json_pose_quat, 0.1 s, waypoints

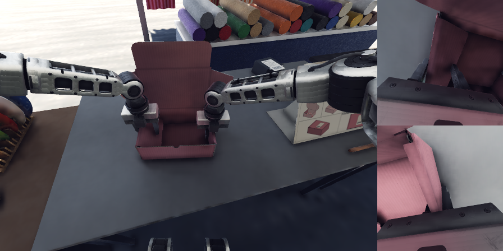R 480 -85 20, 0 0 -100, 4 -100 0, 9. L 469 153 60, 0 -4 -100, 5 -100 4, 54. Base. Head 0 50. Camera 116 0 516, 64 0 -77, 0 -100 0
{"right": {"position": [0.480, -0.085, 0.020], "rotation": [0.000, -1.000, -0.022, 0.000], "gripper": 0.009}, "left": {"position": [0.469, 0.153, 0.060], "rotation": [0.021, 0.999, 0.024, 0.000], "gripper": 0.054}, "base": [0.000, 0.000, 0.000], "head": [0.001, 0.874]}

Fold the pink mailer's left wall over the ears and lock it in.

{"right": {"position": [0.479, -0.083, 0.017], "rotation": [0.000, -1.000, -0.019, 0.001], "gripper": 0.007}, "left": {"position": [0.468, 0.159, 0.036], "rotation": [0.000, 1.000, 0.024, -0.003]}, "head": [0.002, 0.871]}
